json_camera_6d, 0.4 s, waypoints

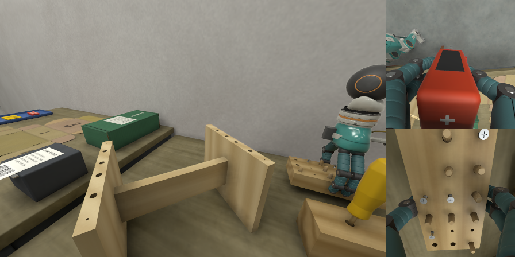R 368 126 366, -1 94 35, -42 32 -85, 83, tips 0 -50 146, 12 50 147, -12 50 147. L -527 -49 -55, -1 94 35, -84 -20 51, 35, tips 0 25 144, 12 -27 146, -12 -27 146. Base. Head 0 22. Camera 1068, 0 -93 -38
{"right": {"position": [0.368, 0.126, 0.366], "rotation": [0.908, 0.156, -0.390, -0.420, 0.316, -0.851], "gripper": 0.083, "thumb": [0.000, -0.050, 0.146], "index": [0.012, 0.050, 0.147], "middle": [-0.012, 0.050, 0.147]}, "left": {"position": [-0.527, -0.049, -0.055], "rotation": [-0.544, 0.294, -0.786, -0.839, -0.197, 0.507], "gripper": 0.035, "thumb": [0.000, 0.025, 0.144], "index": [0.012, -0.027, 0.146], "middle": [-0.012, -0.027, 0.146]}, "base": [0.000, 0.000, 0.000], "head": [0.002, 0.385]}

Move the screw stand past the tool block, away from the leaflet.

{"right": {"position": [0.368, 0.130, 0.366], "rotation": [0.904, 0.158, -0.397, -0.428, 0.313, -0.848], "gripper": 0.068, "thumb": [0.000, 0.003, 0.128], "index": [0.012, 0.004, 0.136], "middle": [-0.012, 0.004, 0.136]}, "left": {"position": [-0.527, -0.049, -0.056], "rotation": [-0.542, 0.284, -0.791, -0.840, -0.203, 0.504], "gripper": 0.020, "thumb": [0.000, -0.019, 0.118], "index": [0.012, 0.012, 0.129], "middle": [-0.012, 0.014, 0.126]}, "base": [0.000, 0.000, 0.000], "head": [0.003, 0.385]}
